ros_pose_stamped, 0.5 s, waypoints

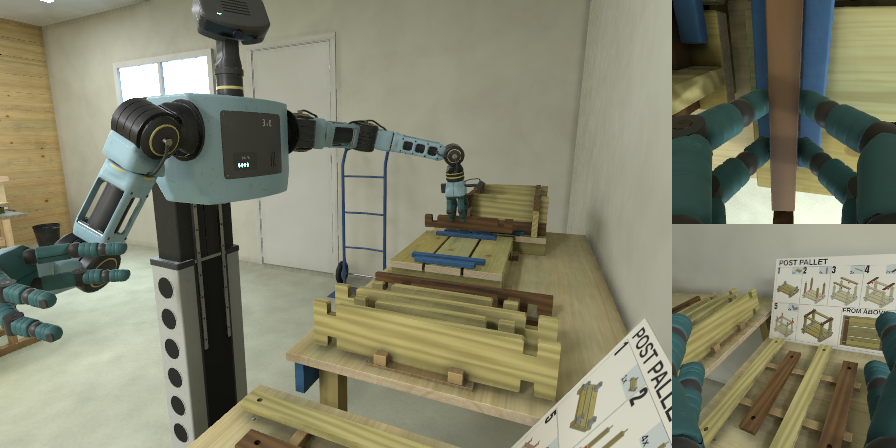R 293 -489 242, 87 49 -7, 48 -87 -12, 112, tips 19 -66 131, 19 66 131, -19 66 131, -19 -66 131. L 420 681 130, 8 17 -98, 6 -98 -16, 11, tips 19 13 130, 19 -14 131, -19 -14 131, -19 14 130. Base. Camera 758 -715 399, -50 84 -20, 86 51 -1
right_pose: {position: {x: 0.2932, y: -0.4890, z: 0.2421}, orientation: {x: -0.717, y: -0.145, z: -0.647, w: 0.213}}
right_gripper: {position: 0.1117}
right_thumb: {thumb_x: 0.0186, thumb_y: -0.0658, thumb_z: 0.1312}
right_index: {index_x: 0.0186, index_y: 0.0657, index_z: 0.1312}
right_middle: {middle_x: -0.0186, middle_y: 0.0657, middle_z: 0.1312}
right_ring: {ring_x: -0.0186, ring_y: -0.0657, ring_z: 0.1312}
left_pose: {position: {x: 0.4198, y: 0.6811, z: 0.1301}, orientation: {x: -0.995, y: -0.027, z: -0.043, w: 0.082}}
left_gripper: {position: 0.0109}
left_thumb: {thumb_x: 0.0186, thumb_y: 0.0134, thumb_z: 0.1300}
left_index: {index_x: 0.0186, index_y: -0.0137, index_z: 0.1307}
left_middle: {middle_x: -0.0186, middle_y: -0.0136, middle_z: 0.1306}
left_ring: {ring_x: -0.0186, ring_y: 0.0136, ring_z: 0.1305}
base: {forward: 0.0000, left: 0.0000, turn_left: 0.000}

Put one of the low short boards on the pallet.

right_pose: {position: {x: 0.2932, y: -0.4895, z: 0.2419}, orientation: {x: -0.717, y: -0.145, z: -0.648, w: 0.213}}
left_pose: {position: {x: 0.4196, y: 0.6783, z: 0.1241}, orientation: {x: -0.994, y: -0.027, z: -0.042, w: 0.096}}
left_gripper: {position: 0.0000}
left_thumb: {thumb_x: 0.0186, thumb_y: -0.0127, thumb_z: 0.1160}
left_index: {index_x: 0.0186, index_y: 0.0258, index_z: 0.1020}
left_middle: {middle_x: -0.0186, middle_y: 0.0259, middle_z: 0.1020}
left_ring: {ring_x: -0.0186, ring_y: -0.0261, ring_z: 0.1014}
base: {forward: -0.0001, left: 0.0001, turn_left: 0.000}
